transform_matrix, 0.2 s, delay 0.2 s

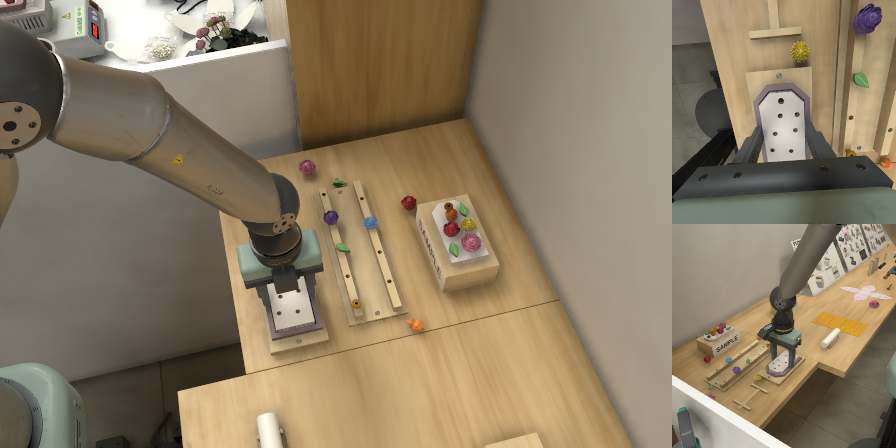R 186 -415 834, 0 -1 -100, 0 -100 1, 58. Camera -297 -404 1684, 56 -11 -82, -23 -97 -4
matrix: 1.000 0.002 0.004 0.186 0.002 -1.000 -0.012 -0.415 0.004 0.012 -1.000 0.834; gripper: 0.058

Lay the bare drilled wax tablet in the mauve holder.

matrix: 1.000 0.002 0.003 0.186 0.002 -1.000 -0.013 -0.415 0.003 0.013 -1.000 0.833; gripper: 0.073
